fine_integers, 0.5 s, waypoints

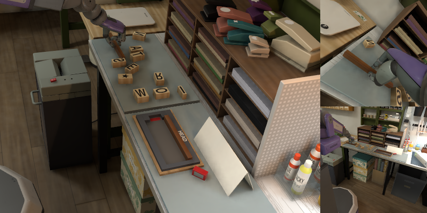R 692 93 784, 7 -1 -100, 99 -14 7, 0, tips 16 37 121, 16 63 122, 6 35 84, -8 31 76, -18 32 68. Base. Camera 75 -1214 1613, 43 66 -61, 87 -49 8
69199,9312,78431,23331,20171,667,0,1561,3718,12061,1569,6260,12228,615,3523,8434,-824,3088,7604,-1771,3154,6814,0,0,0

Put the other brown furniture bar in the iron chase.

69203,9300,79388,23330,20171,669,0,1661,4818,11761,1769,5260,12028,633,3242,7685,-807,2901,6911,-1565,2943,6031,-20,-2,-1
